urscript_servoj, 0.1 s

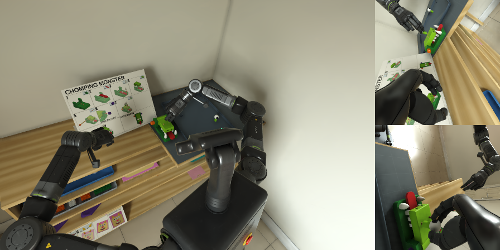R joints 108 61 -89 86 124 -69 -96, 571 -283 913, 48 8 -87, -28 96 -7, 21, tips 15 27 124, 24 61 125, 6 63 125, -10 43 56, -22 42 51. L joints 99 38 -79 89 94 -55 -49, 617 82 904, 47 0 -88, 0 100 0, 34, tips 15 -22 124, 23 -71 125, 6 -72 125, -10 -40 66, -22 -39 59. Torso joints 167. Base. Camera -25 289 1663, 46 -56 -69, -69 -71 12
servoj([1.8804, 1.0687, -1.5463, 1.4985, 2.1704, -1.2034, -1.6772]) # right
rq_move(200) # right
set_thumb([0.015, 0.027, 0.124]) # right
set_index([0.024, 0.061, 0.125]) # right
set_middle([0.006, 0.063, 0.125]) # right
set_ring([-0.010, 0.043, 0.056]) # right
set_little([-0.022, 0.042, 0.051]) # right
servoj([1.7289, 0.6586, -1.3803, 1.5600, 1.6442, -0.9540, -0.8626]) # left
rq_move(165) # left
set_thumb([0.015, -0.022, 0.124]) # left
set_index([0.023, -0.071, 0.125]) # left
set_middle([0.006, -0.072, 0.125]) # left
set_ring([-0.010, -0.040, 0.066]) # left
set_little([-0.022, -0.039, 0.059]) # left
set_torso([0.167])
set_base([0.000, 0.000, 0.0000])

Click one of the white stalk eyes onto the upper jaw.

servoj([1.8670, 1.0684, -1.5467, 1.4979, 2.1682, -1.1939, -1.6847]) # right
rq_move(239) # right
set_thumb([0.017, 0.036, 0.122]) # right
set_index([0.023, 0.057, 0.124]) # right
set_middle([0.006, 0.060, 0.124]) # right
servoj([1.7287, 0.6581, -1.3804, 1.5588, 1.6442, -0.9541, -0.8632]) # left
rq_move(163) # left
set_thumb([0.014, -0.023, 0.124]) # left
set_middle([0.006, -0.072, 0.126]) # left
set_base([0.000, 0.000, -0.0003])
